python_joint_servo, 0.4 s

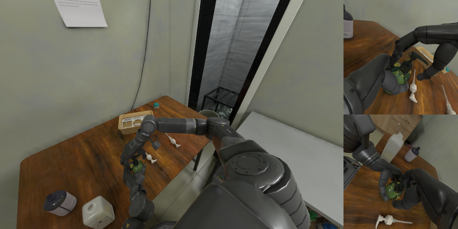R joints 49 48 -59 107 83 -64 -34, 403 -133 123, -1 -1 -100, 16 99 -1, 65, tips 15 7 124, 21 87 125, 4 87 125, -13 87 121, -28 89 109. L joints 10 1 -63 94 -53 -57 142, 410 -136 75, 57 -71 -42, -78 -62 0, 46, tips 15 -14 124, 21 -72 125, 4 -76 125, -12 -78 122, -27 -88 110. Torso joints 322. Base. Head -42 38. Camera 65 -60 674, 57 -53 -63, -67 -74 1
right.servo_j([0.854, 0.835, -1.029, 1.861, 1.454, -1.119, -0.597])
right.gripper.move(0.065)
right.move_thumb(0.015, 0.007, 0.124)
right.move_index(0.021, 0.087, 0.125)
right.move_middle(0.004, 0.087, 0.125)
right.move_ring(-0.013, 0.087, 0.121)
right.move_little(-0.028, 0.089, 0.109)
left.servo_j([0.175, 0.022, -1.092, 1.634, -0.931, -0.991, 2.487])
left.gripper.move(0.046)
left.move_thumb(0.015, -0.014, 0.124)
left.move_index(0.021, -0.072, 0.125)
left.move_middle(0.004, -0.076, 0.125)
left.move_ring(-0.012, -0.078, 0.122)
left.move_little(-0.027, -0.088, 0.110)
torso.move(0.322)
base.move(0.000, 0.000, 0.000)
head.move(-0.732, 0.664)

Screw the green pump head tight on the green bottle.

right.servo_j([1.017, 0.607, -1.103, 1.502, 1.742, -1.588, -1.459])
right.gripper.move(0.052)
right.move_thumb(0.015, 0.016, 0.124)
right.move_index(0.021, 0.079, 0.125)
right.move_middle(0.004, 0.078, 0.125)
right.move_ring(-0.013, 0.079, 0.121)
right.move_little(-0.028, 0.082, 0.109)
left.servo_j([0.175, 0.022, -1.092, 1.633, -0.930, -0.990, 2.486])
left.gripper.move(0.031)
left.move_thumb(0.015, -0.043, 0.118)
left.move_index(0.021, -0.054, 0.120)
left.move_middle(0.004, -0.067, 0.123)
left.move_ring(-0.012, -0.074, 0.121)
left.move_little(-0.028, -0.089, 0.110)
